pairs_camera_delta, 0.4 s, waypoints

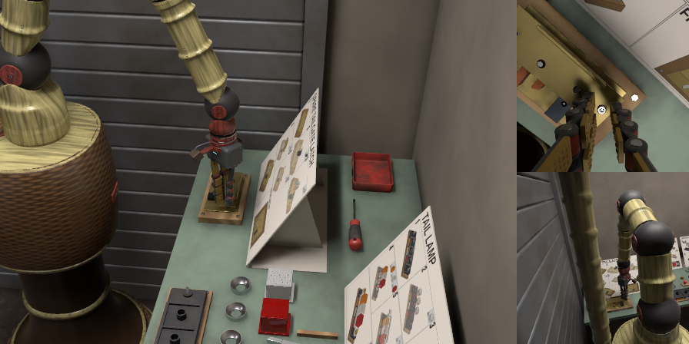R -83 65 1621, 0 81 59, 63 46 -63, 16. Base. Camera 1078, 0 -80 -59

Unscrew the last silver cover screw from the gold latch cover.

position x=-1 y=+0 z=+1 rotation rx=-0.2 ry=+27.5 rz=+20.4 grip=-16
